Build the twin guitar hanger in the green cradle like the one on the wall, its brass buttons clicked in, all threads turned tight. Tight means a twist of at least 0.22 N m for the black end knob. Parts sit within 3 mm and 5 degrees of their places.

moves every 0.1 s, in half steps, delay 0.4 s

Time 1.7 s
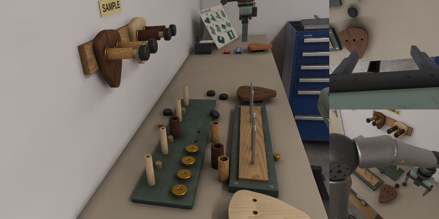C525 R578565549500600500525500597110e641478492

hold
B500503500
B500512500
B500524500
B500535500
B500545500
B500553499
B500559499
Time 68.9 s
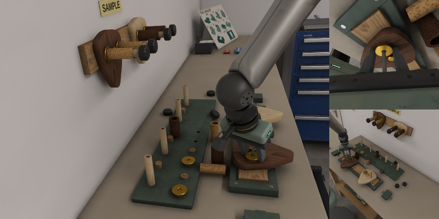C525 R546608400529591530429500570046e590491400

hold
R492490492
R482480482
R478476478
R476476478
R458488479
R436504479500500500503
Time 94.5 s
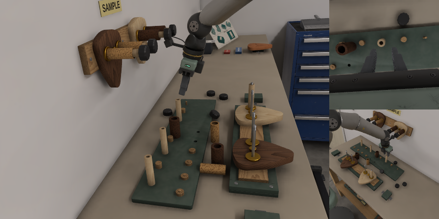C525 R502592476472596507525500597031e589494432

hold
R500504500
R500520500
R500536498
R500540498
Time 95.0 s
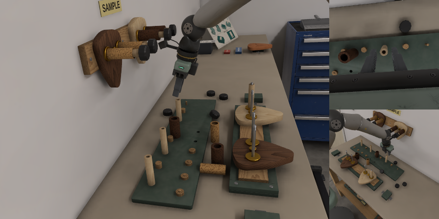C525 R500592477470595507525500597031e587495432

R500534500
R500530500
R500524500
R502514498
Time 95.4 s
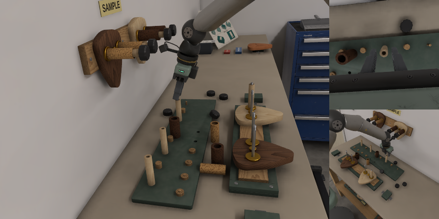C525 R500597476470595507525500597031e585497433

hold
hold
R500500500502500500469
hold
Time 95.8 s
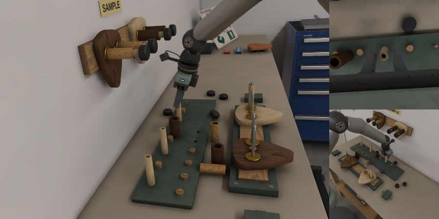C525 R500604476470595507525500597031e584499434

hold
hold
hold
hold
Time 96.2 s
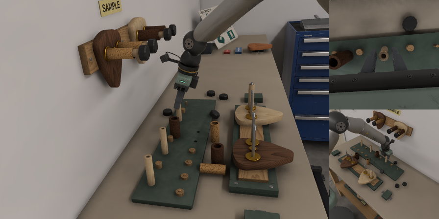C525 R500604476470595508525500597018e584499434

R500478500
R504456498
R524452490
R548460483
R568458475500500502500
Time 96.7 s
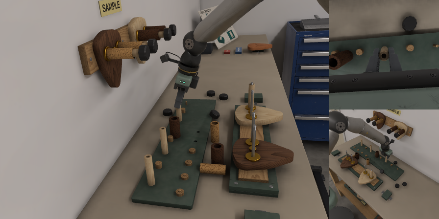C525 R500603476470595508525500597018e584499434

R578452469
R584450467
R584452467
R584454467
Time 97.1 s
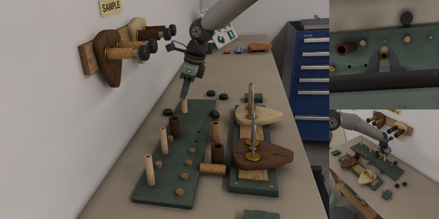C525 R510592473469595508525500597018e595490429

R584454467
R584452467
R584452467500500500500
R582458469
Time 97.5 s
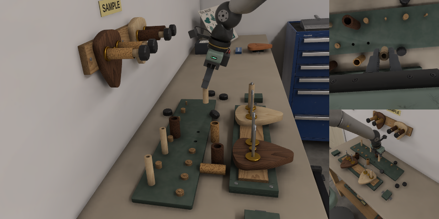C525 R528581465469595508525500597018e614480422

R574464471500500498500
R556474479
R538486487
R518496492498500498500
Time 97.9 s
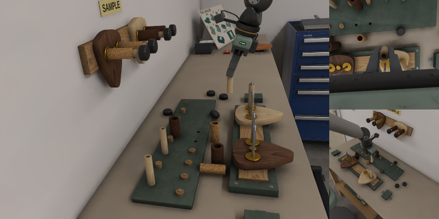C525 R547571458468594509525500597018e636476413

hold
R500500500500500498500
hold
hold
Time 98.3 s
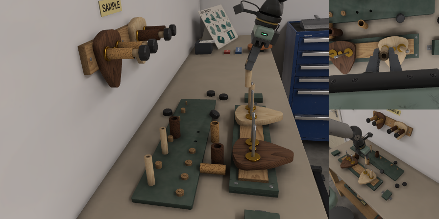C525 R557567455469595508525500597018e647476410

R510508498
R518516496
R514518498
R504518500
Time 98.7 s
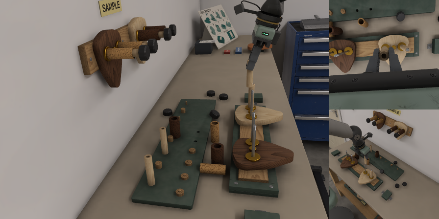C525 R557567455470595508525500597018e647476410

R500530500
R500546500
R500562500
R500570500
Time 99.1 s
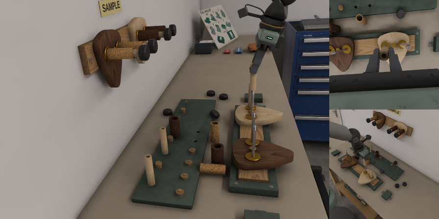C525 R559571454470595508525500597018e647476409

R500566500
R500556500
R502538500
R500520500
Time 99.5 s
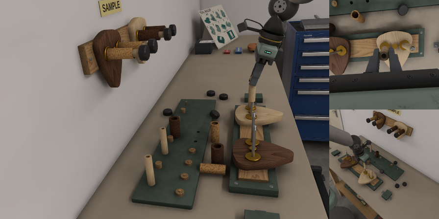C525 R559582454470595508525500597018e643475411

hold
hold
hold
R500500500500500500510
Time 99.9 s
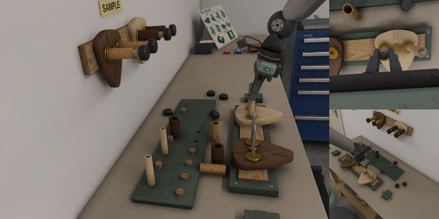C525 R559593454470595508525500597018e633476415

hold
hold
hold
hold
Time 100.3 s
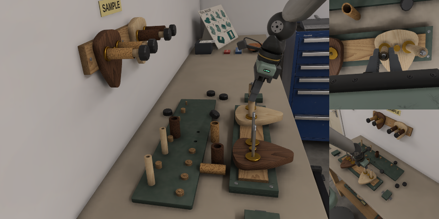C525 R559593454470595508525500597028e633476415

hold
hold
hold
hold
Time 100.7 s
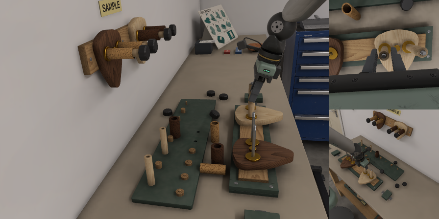C525 R559593454470595508525500597028e633476415

R502482500
R500464500
R500454500
R494456498
R472470490
